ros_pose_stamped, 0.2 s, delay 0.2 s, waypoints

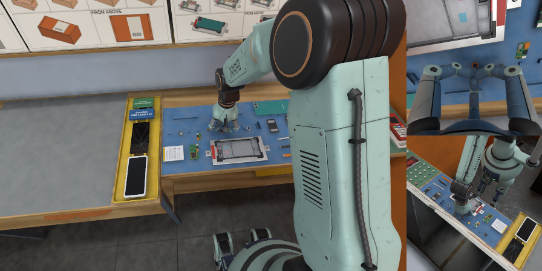R 469 79 849, -1 0 -100, 63 78 -1, 5, tips 0 -13 129, 8 5 128, -9 5 127. Base. Camera 42 203 1488, 53 -6 -85, -10 -99 0
pose: {position: {x: 0.4686, y: 0.0786, z: 0.8487}, orientation: {x: -0.335, y: -0.942, z: 0.001, w: 0.006}}
gripper: {position: 0.0053}
thumb: {thumb_x: 0.0000, thumb_y: -0.0131, thumb_z: 0.1290}
index: {index_x: 0.0078, index_y: 0.0046, index_z: 0.1277}
middle: {middle_x: -0.0086, middle_y: 0.0047, middle_z: 0.1275}
base: {forward: 0.0000, left: 0.0000, turn_left: 0.000}

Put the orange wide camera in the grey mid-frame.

pose: {position: {x: 0.4688, y: 0.0794, z: 0.8390}, orientation: {x: -0.333, y: -0.943, z: 0.003, w: 0.004}}
gripper: {position: 0.0187}
thumb: {thumb_x: 0.0000, thumb_y: -0.0174, thumb_z: 0.1324}
index: {index_x: 0.0151, index_y: 0.0087, index_z: 0.1324}
middle: {middle_x: -0.0153, middle_y: 0.0087, middle_z: 0.1322}
base: {forward: 0.0000, left: 0.0003, turn_left: 0.000}
